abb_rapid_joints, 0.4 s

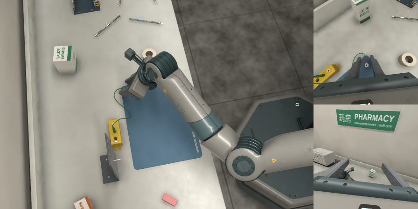R joints 54 52 -9 143 -126 87 42, 583 -280 411, 93 29 -22, 30 -95 -3, 128. L joints 60 -2 -57 76 36 -82 25, 744 -150 25, 43 -29 -85, -56 -83 0, 36. Torso joints 682. Camera 712 423 1102, -5 -41 -91, -98 19 -3
T_ROB_R: MoveAbsJ [54.0,51.6,-9.2,143.0,-126.5,87.1,42.3], vmax, fine, tool0;
T_ROB_R: g_MoveTo 128.0;
T_ROB_L: MoveAbsJ [60.1,-2.0,-56.9,75.7,35.8,-81.8,25.3], vmax, fine, tool0;
T_ROB_L: g_MoveTo 36.0;
Set_torso [681.8];

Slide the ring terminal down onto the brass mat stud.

T_ROB_L: MoveAbsJ [62.8,-0.2,-54.4,84.7,38.4,-90.8,28.4], vmax, fine, tool0;
T_ROB_L: g_MoveTo 57.0;
